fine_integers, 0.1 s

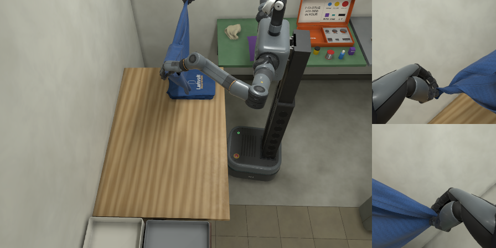R 596 -323 578, 38 0 -93, 93 0 38, 2, tips 13 38 123, 24 56 125, 6 57 126, -13 50 122. L 600 302 544, 37 0 -93, -93 1 -37, 0, tips 18 -47 123, 25 -62 122, 6 -55 127, -13 -54 121. Base. Camera 236 1451 1758, 14 -56 -81, -98 -17 -5
59559,-32262,57797,20087,20080,3894,244,1314,3761,12349,2426,5568,12479,560,5743,12619,-1280,4982,12160,60017,30199,54415,-20025,20255,-3897,0,1838,-4671,12261,2492,-6200,12249,560,-5489,12685,-1315,-5362,12122,0,0,0

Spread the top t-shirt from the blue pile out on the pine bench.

59590,-32125,57882,20089,20065,3878,0,2006,6707,10996,2252,3949,11784,560,4476,12072,-1288,4855,12106,59979,30381,54405,-19999,20268,-3927,0,2061,-7150,10968,2469,-5452,12000,560,-4070,11999,-1324,-5355,12124,0,0,555
